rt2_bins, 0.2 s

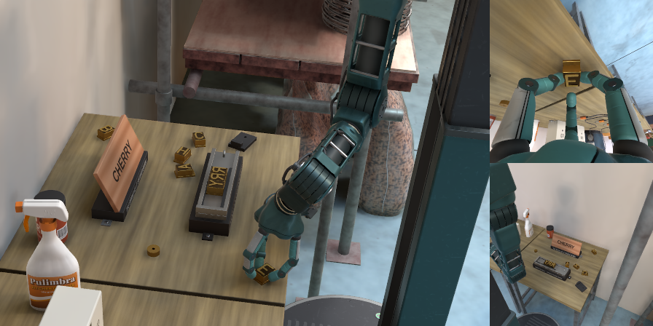R 251 262 775, 21 23 -95, -34 93 15, 31, tips 0 -21 153, 20 11 154, -25 14 152. Camera 227 1406 1791, 5 -83 -56, -99 -11 6

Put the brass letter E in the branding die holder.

0 128 128 132 128 128 128 226 128 128 128 128 128 128 128 128 128
